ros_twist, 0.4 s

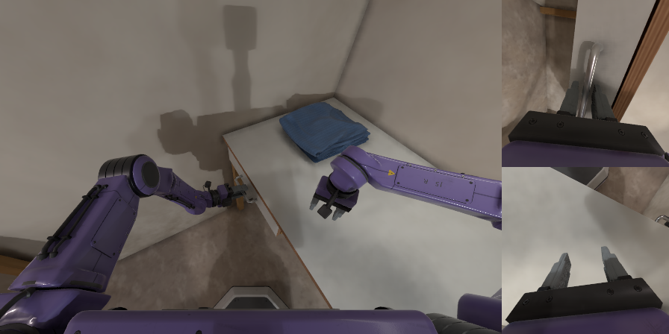R 376 -223 901, 0 0 -100, 49 87 0, 58. L 555 31 718, 44 -85 -30, 14 -26 95, 27. Base. Head 0 52. Camera 126 0 1426, 62 0 -78, 0 -100 0

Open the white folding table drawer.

right_twist: {linear: {x: 0.000, y: 0.000, z: 0.000}, angular: {x: 0.00, y: 0.00, z: 0.00}}
right_gripper: {position: 0.058}
left_twist: {linear: {x: -0.007, y: 0.013, z: 0.001}, angular: {x: 0.00, y: 0.00, z: 0.00}}
left_gripper: {position: 0.000}
cmd_vel: {linear: {x: 0.000, y: 0.000}, angular: {z: 0.000}}
head: {pan: 0.00, tilt: 0.00}
